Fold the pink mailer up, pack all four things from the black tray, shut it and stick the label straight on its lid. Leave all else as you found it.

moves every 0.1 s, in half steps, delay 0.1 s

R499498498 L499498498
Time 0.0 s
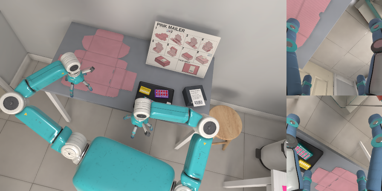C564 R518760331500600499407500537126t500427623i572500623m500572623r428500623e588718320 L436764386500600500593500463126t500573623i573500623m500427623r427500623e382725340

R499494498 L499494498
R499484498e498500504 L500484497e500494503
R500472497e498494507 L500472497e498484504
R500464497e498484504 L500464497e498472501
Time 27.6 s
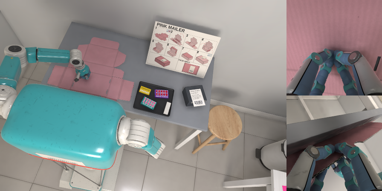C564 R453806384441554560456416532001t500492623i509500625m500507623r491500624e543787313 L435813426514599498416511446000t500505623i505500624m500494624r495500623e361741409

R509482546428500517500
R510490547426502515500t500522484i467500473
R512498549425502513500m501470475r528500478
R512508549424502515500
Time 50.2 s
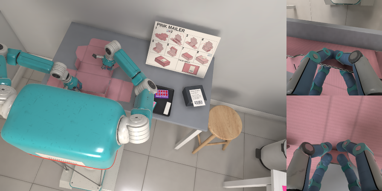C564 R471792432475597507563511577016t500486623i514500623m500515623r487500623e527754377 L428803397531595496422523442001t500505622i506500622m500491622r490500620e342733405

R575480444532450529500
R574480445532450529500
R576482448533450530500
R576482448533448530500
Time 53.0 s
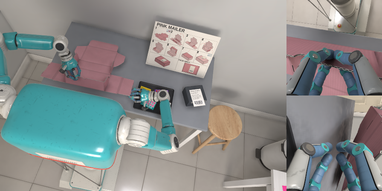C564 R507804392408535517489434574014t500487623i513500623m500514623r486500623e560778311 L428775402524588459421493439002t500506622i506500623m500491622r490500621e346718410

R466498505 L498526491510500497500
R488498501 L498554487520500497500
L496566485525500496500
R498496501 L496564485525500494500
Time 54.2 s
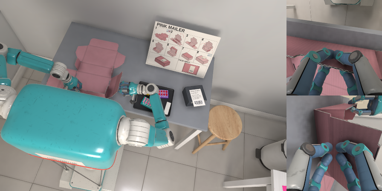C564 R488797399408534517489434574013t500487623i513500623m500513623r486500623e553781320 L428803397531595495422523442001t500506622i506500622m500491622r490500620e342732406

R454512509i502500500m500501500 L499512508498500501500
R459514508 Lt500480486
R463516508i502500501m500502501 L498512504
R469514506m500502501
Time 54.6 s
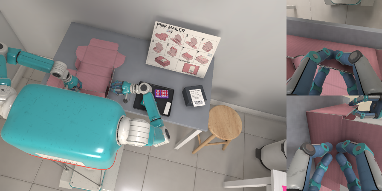C564 R480800401408534517489434574013t500487623i513500622m500513623r486500623e549783323 L428803398531595495422523442001t500505622i506500622m500491622r491500620e342732406

R481508504
R500500500
R535486494m500502501
R573470488t500495500i506500501m500506501r496500501
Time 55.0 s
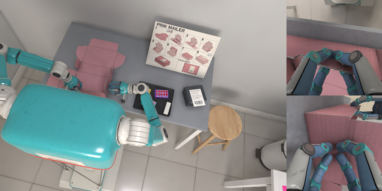C564 R478801401408534517489434574013t500487623i514500623m500514623r486500623e547784324 L428803398531595495422523442001t500505622i506500622m500491622r491500620e342732406

R590456487499500496500i508500501m500507500r495500500
R588444491497500490500i505500500m500504500r496500500
R582426499495500484500t500492500i508500500m500508500r492500500
R570418507490504477500m500506500r493500500
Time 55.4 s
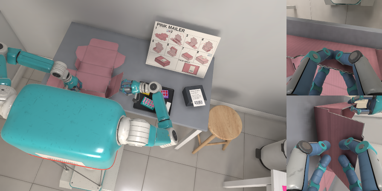C564 R497791399410540517485436575024t500482623i520500624m500519623r482500623e558778320 L428803398531595495422523442001t500505622i506500622m500491622r491500620e342732406

R537438522474518475500i505500500
R500464537455534474500i502500500
R484478545448542474500
R482478546446544475500
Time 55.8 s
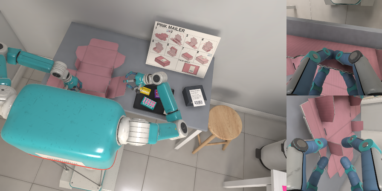C564 R502780404423561518489459590035t500476623i525500623m500524623r476500623e569767328 L428803398531595495422523442001t500505622i506500622m500491622r491500620e342732406

R482478546446542475500
R482480546446542475500
R483480548448544474500
R480484547450544473500
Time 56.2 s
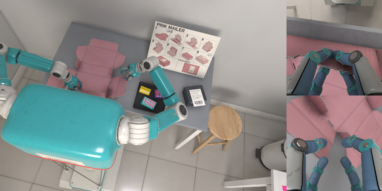C564 R499777414442581511515497599036t500475623i525500623m500525623r476500623e567757348 L428803398531595495422523442001t500505622i506500622m500491622r491500620e342732406

R465502551456548468500
R451524554464550462500
R441538559470550457500
R440542560475550456500
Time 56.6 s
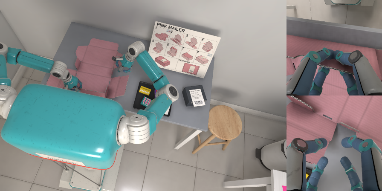C564 R491780425468595500551518584036t500475623i525500623m500525623r476500623e554749369 L428803398531595495422523442001t500505622i506500622m500491622r491500620e342732406

R443538555477546460500
R449536548480542463500
R462528536486532471500
R482512519494516485500
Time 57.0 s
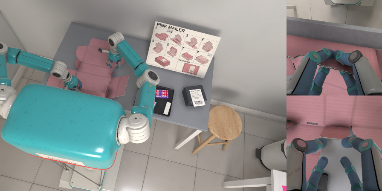C564 R480789436495599489580510560036t500475623i525500623m500525623r476500623e528741384 L428803398531595495422523442001t500505622i506500622m500491622r491500620e342732406

hold
R503498500501500502500
hold
R499510498
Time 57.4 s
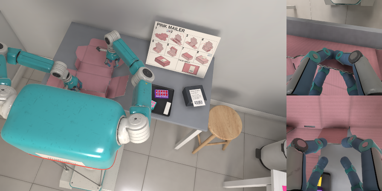C564 R479789438498599488582509556036t500475623i525500623m500525623r476500623e521739386 L428803398531595495422523442001t500505622i506500622m500491622r491500620e342732406

R497534492500502500500
R497552490
R498556491
R500542493t500505500i494500500m500495500r504500500
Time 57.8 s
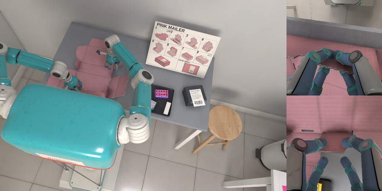C564 R478799436498599488583509555036t500475623i525500623m500525623r476500623e521744384 L428803398531595495422523442001t500505622i506500622m500491622r491500620e342732406

R500520497
Rt500505500i494500500m500495500r504500500
Rt500505500i494500500m500494500r505500500
Rt500505500i494500500m500494500r505500500
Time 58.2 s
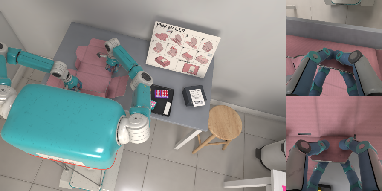C564 R478802436498599488583509555025t500481623i519500624m500519623r480500623e521745383 L428803398531595495422523442001t500505622i506500622m500491622r491500620e342732406

Rt500505500i494500500m500494500r505500500
Rt500505500i494500499m500494499r505500500
Rt500505500i493500499m500494499r505500500
Rt500505500i494500500m500494500r505500500
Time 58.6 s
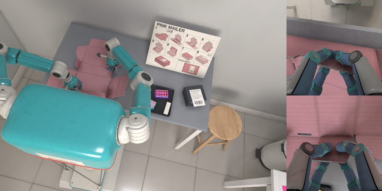C564 R478802436498599488583509555011t500488623i512500623m500512623r485500623e521745383 L428803398531595495422523442001t500505622i506500622m500491622r491500620e342732406

Rt500505500i495500500r505500500
Rt500505500i498500500m500499500r505500500
Ri500500499m500500499r506500500
Rt500503498i494500497m500494497r505500497
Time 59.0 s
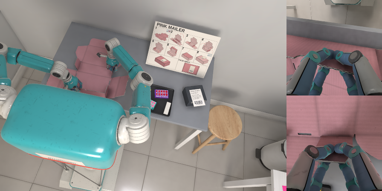C564 R478802436498599488583509555006t500492624i510500624m500511624r489500624e521745383 L428803398531595495422523442001t500505622i506500622m500491622r491500620e342732406

Rt500506496i488500494m500488494r509500494
Rt500509494i483500491m500483491r513500491
Ri485500491m500486492
R497494492504500499500i486500492m500487493r512500493
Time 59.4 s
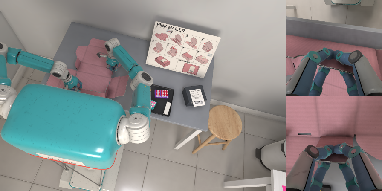C564 R478802436498599488583509555003t500492623i508500623m500509623r491500623e521745383 L428803398531595495422523442001t500505622i506500622m500491622r491500620e342732406

R492488479515500496500
R491486464522500496500
R489492456524498495500
R488498454524498495500
